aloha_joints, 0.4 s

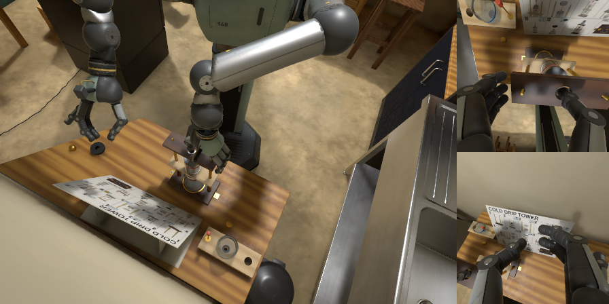R joints 140 60 -124 125 -64 -12 -120, 591 -298 441, 67 0 -74, 1 -100 1, 19, tips 0 -20 144, 23 18 146, 0 18 146, -23 102 129. L joints 116 -1 -116 80 -69 30 -119, 549 -37 314, 0 1 -100, -34 -94 -1, 86, tips 0 53 145, 23 -51 147, 0 -51 147, -23 -51 147. Torso joints 794. Base. Camera 900 13 1039, -46 2 -89, -13 99 9
[2.027, -0.018, -2.019, 1.401, -1.207, 0.520, -2.075, 0.68, 0.000, 0.053, 0.145, 0.023, -0.051, 0.147, 0.000, -0.051, 0.147, -0.023, -0.051, 0.147, 2.437, 1.048, -2.166, 2.174, -1.126, -0.214, -2.098, 0.15, 0.000, -0.020, 0.144, 0.023, 0.018, 0.146, 0.000, 0.018, 0.146, -0.023, 0.102, 0.129, 0.794, 0.000, 0.000, 0.000]

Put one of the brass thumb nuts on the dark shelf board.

[2.076, -0.002, -2.002, 1.413, -1.221, 0.522, -2.079, 0.69, 0.000, 0.054, 0.145, 0.023, -0.051, 0.147, 0.000, -0.051, 0.146, -0.023, -0.051, 0.146, 2.437, 1.047, -2.165, 2.174, -1.126, -0.214, -2.097, 0.16, 0.000, -0.020, 0.144, 0.023, 0.018, 0.146, 0.000, 0.018, 0.146, -0.023, 0.102, 0.129, 0.794, 0.000, 0.000, 0.000]
